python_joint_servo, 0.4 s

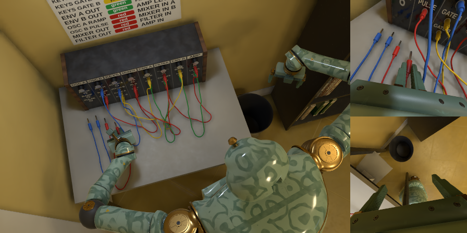R joints 108 77 -118 106 -118 86 -135, 414 -434 924, 0 -1 -100, -66 -75 1, 110. L joints 73 54 -103 96 22 -46 -79, 589 306 843, 76 -3 -65, -3 -100 1, 12. Torso joints 337. Base. Camera 20 225 2227, 34 -12 -93, -46 -89 -6
right.servo_j([1.878, 1.342, -2.060, 1.848, -2.058, 1.507, -2.353])
right.gripper.move(0.110)
left.servo_j([1.278, 0.950, -1.793, 1.683, 0.382, -0.796, -1.378])
left.gripper.move(0.012)
torso.move(0.337)
base.move(0.000, 0.000, 0.000)

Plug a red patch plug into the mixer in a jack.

left.servo_j([1.392, 1.111, -1.780, 1.968, 0.553, -0.957, -1.434])
left.gripper.move(0.000)
